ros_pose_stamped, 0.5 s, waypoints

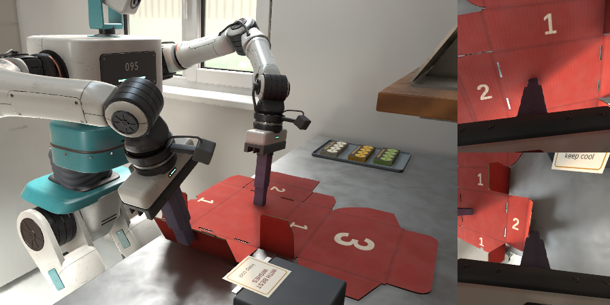R 526 -302 63, 1 41 -91, 0 -91 -41, 0. L 528 -5 15, 0 -14 -99, 0 -99 14, 0. Base. Camera 877 -794 404, -46 83 -30, 87 49 3
right_pose: {position: {x: 0.5261, y: -0.3022, z: 0.0625}, orientation: {x: -0.977, y: 0.001, z: -0.002, w: 0.211}}
right_gripper: {position: 0.0000}
left_pose: {position: {x: 0.5277, y: -0.0053, z: 0.0149}, orientation: {x: 0.998, y: -0.002, z: 0.001, w: 0.070}}
left_gripper: {position: 0.0000}
base: {forward: 0.0000, left: 0.0000, turn_left: 0.000}

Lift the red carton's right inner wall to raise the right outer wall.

right_pose: {position: {x: 0.5281, y: -0.2462, z: 0.1066}, orientation: {x: -0.985, y: 0.002, z: -0.002, w: 0.174}}
left_pose: {position: {x: 0.5275, y: -0.0053, z: 0.0022}, orientation: {x: 0.998, y: -0.003, z: -0.001, w: 0.070}}
base: {forward: 0.0000, left: -0.0001, turn_left: -0.001}
